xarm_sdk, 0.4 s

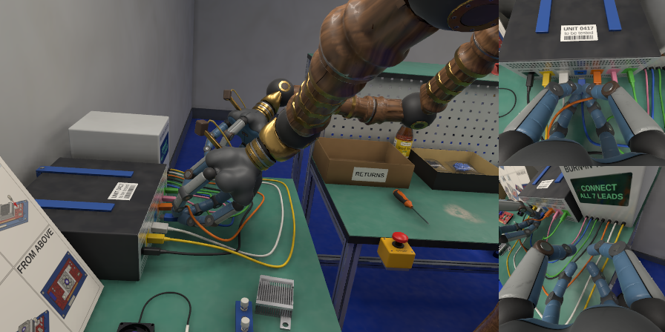R 672 -433 60, 63 54 -56, -18 -59 -78, 36, tips 0 -28 179, 28 0 179, 0 27 179, -27 0 179. L 756 -186 57, 72 -10 -69, 39 -77 51, 6, tips 0 13 178, 12 0 178, 1 -13 178, -13 1 178. Camera 745 492 454, -15 -91 -39, -99 13 8
right.set_servo_cartesian([671.8, -432.8, 59.6, -125.4, -15.7, -38.1])
right.set_gripper_position(156)
right.move_thumb(0.0, -27.9, 179.1)
right.move_index(27.5, 0.0, 179.0)
right.move_middle(0.0, 27.5, 179.0)
right.move_ring(-27.5, 0.0, 178.9)
left.set_servo_cartesian([756.1, -185.9, 57.4, 143.3, -30.8, 47.7])
left.set_gripper_position(27)
left.move_thumb(0.0, 12.9, 178.2)
left.move_index(12.0, 0.5, 177.9)
left.move_middle(1.0, -12.9, 178.3)
left.move_ring(-12.9, 0.8, 178.2)

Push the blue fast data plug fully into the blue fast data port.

right.set_servo_cartesian([671.9, -432.9, 59.5, -125.5, -15.7, -38.1])
right.move_thumb(0.0, -27.8, 179.1)
right.move_index(27.9, 0.0, 179.1)
right.move_middle(0.0, 27.9, 179.1)
right.move_ring(-27.8, 0.0, 179.1)
left.set_servo_cartesian([758.8, -185.5, 59.5, 143.5, -30.8, 47.0])
left.set_gripper_position(0)
left.move_thumb(0.0, 11.5, 177.7)
left.move_index(8.7, 0.2, 176.2)
left.move_middle(0.0, -9.0, 176.4)
left.move_ring(-8.9, -0.3, 176.2)
